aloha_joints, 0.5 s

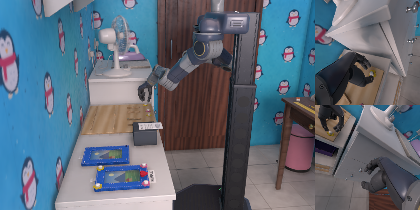R joints -48 -53 85 98 72 -59 -33, 282 -520 93, 0 0 -100, 100 -9 0, 31, tips 15 24 124, 24 70 126, 6 69 125, -10 40 66, -21 39 60. L joints -45 54 -47 38 7 -58 53, 435 -300 46, 0 0 -100, -88 47 0, 27, tips 15 -26 125, 24 -68 126, 6 -68 126, -10 -40 66, -21 -39 60. Torso joints 621. Base. Camera 157 1507 640, 10 -94 -33, -99 -11 0
[-0.777, 0.941, -0.814, 0.669, 0.125, -1.014, 0.931, 0.28, 0.015, -0.026, 0.125, 0.024, -0.068, 0.126, 0.006, -0.068, 0.126, -0.010, -0.040, 0.066, -0.021, -0.039, 0.060, -0.836, -0.924, 1.487, 1.716, 1.253, -1.024, -0.570, 0.32, 0.015, 0.024, 0.124, 0.024, 0.070, 0.126, 0.006, 0.069, 0.125, -0.010, 0.040, 0.066, -0.021, 0.039, 0.060, 0.621, 0.000, 0.000, 0.000]

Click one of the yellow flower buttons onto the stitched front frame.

[-0.772, 0.937, -0.814, 0.678, 0.122, -1.020, 0.934, 0.28, 0.015, -0.026, 0.125, 0.024, -0.068, 0.125, 0.006, -0.068, 0.126, -0.010, -0.040, 0.066, -0.021, -0.039, 0.060, -0.835, -0.926, 1.489, 1.718, 1.255, -1.026, -0.571, 0.32, 0.015, 0.024, 0.124, 0.024, 0.070, 0.126, 0.006, 0.070, 0.125, -0.011, 0.040, 0.066, -0.021, 0.039, 0.060, 0.621, 0.000, 0.000, 0.000]
